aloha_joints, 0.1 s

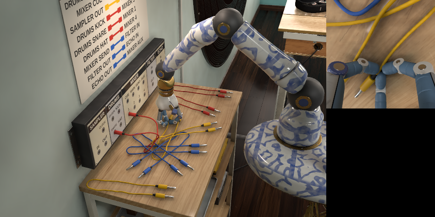R joints 2 46 -4 93 4 41 -18, 564 -42 0, 0 0 -100, 98 18 0, 6, tips 0 -11 134, 9 6 134, -10 6 134. Torso joints 581. Base. Camera 90 1079 896, 33 -76 -56, -93 -37 -5
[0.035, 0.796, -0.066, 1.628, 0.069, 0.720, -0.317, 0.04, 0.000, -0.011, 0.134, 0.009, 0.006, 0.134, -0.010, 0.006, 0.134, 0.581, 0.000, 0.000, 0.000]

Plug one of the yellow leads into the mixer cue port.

[0.035, 0.799, -0.066, 1.626, 0.069, 0.720, -0.317, 0.00, 0.000, -0.011, 0.133, 0.004, 0.002, 0.133, -0.005, 0.003, 0.133, 0.581, 0.000, 0.000, 0.000]
